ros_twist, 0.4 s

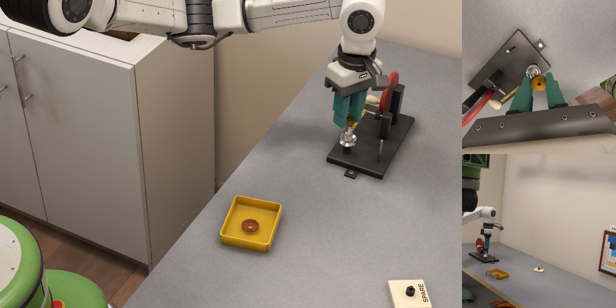R 732 336 109, 0 -1 -100, -59 -81 1, 26. Base. Camera 945 -782 914, -29 72 -63, 92 39 1

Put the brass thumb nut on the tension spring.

twist: {linear: {x: 0.010, y: 0.021, z: -0.026}, angular: {x: 0.01, y: 0.01, z: 0.03}}
gripper: {position: 0.024}
cmd_vel: {linear: {x: 0.000, y: 0.000}, angular: {z: 0.000}}
